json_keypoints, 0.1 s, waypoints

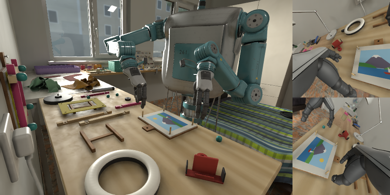R 487 -52 78, -9 3 -100, 52 85 -3, 28, tips 15 17 124, 15 77 125, 6 43 74. L 398 145 79, 0 -6 -100, -88 -48 3, 96, tips 15 12 123, 23 -106 124, 6 -106 126. Base. Camera 927 299 275, -77 -56 -30, -60 80 4
{"right": {"points": [498.4, -55.4, 197.2, 474.9, -72.6, 78.4, 499.8, -32.2, 77.1], "thumb": [14.9, 17.4, 124.1], "index": [14.7, 76.5, 124.9], "middle": [6.3, 43.4, 73.8]}, "left": {"points": [398.3, 152.3, 198.4, 347.5, 117.1, 80.3, 449.2, 172.9, 77.0], "thumb": [14.7, 11.8, 122.5], "index": [23.5, -105.9, 124.1], "middle": [6.0, -105.5, 125.7]}, "base": [0.0, 0.0, 0.000]}

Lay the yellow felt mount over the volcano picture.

{"right": {"points": [498.2, -54.8, 196.6, 474.6, -73.6, 77.8, 500.7, -30.9, 76.4], "thumb": [14.9, 15.4, 125.1], "index": [15.7, 79.5, 125.9], "middle": [6.3, 43.4, 76.8]}, "left": {"points": [398.0, 152.6, 198.1, 347.3, 116.5, 80.4, 448.5, 171.7, 76.4], "thumb": [14.8, 12.0, 122.5], "index": [24.0, -106.0, 124.3], "middle": [5.9, -106.1, 125.6]}, "base": [0.1, -0.9, 0.001]}
